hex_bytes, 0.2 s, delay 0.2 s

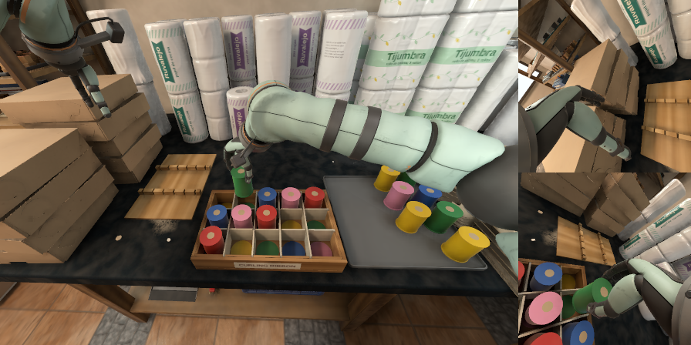R -59 299 345, 0 100 0, -68 0 74, 41, tips 13 12 105, 18 65 105, 3 66 105. L -343 146 401, 0 100 0, 72 0 -70, 81, tips 12 10 103, 18 -89 104, 3 -90 105. Base. Head 14 29. Camera 449, -3 65 76, 100 5 0

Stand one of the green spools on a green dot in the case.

80880494D800800800AC98007F380D800800800800800800800800800800800800000800800800800800800800800800800800800800800
